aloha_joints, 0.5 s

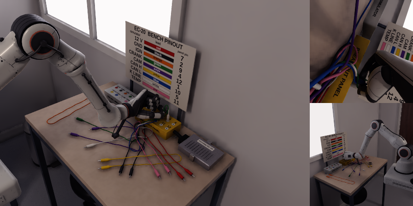R joints 9 50 105 13 -62 -62, 828 -150 73, 69 -67 -26, 70 72 0, 0, tips 19 55 155, 26 78 159, 9 64 89, -15 61 79, -32 60 72. Torso joints 582. Base. Camera 54 -709 778, 64 52 -57, 66 -75 6
[0.154, 0.870, 1.832, 0.233, -1.080, -1.088, 0.00, 0.019, 0.055, 0.155, 0.026, 0.078, 0.159, 0.009, 0.064, 0.089, -0.015, 0.061, 0.079, -0.032, 0.060, 0.072, 0.582, 0.000, 0.000, 0.000]

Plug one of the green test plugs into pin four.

[0.155, 0.881, 1.828, 0.236, -1.092, -1.085, 0.00, 0.027, 0.076, 0.144, 0.031, 0.056, 0.145, 0.009, 0.064, 0.087, -0.015, 0.062, 0.078, -0.032, 0.059, 0.071, 0.582, 0.000, 0.000, 0.000]
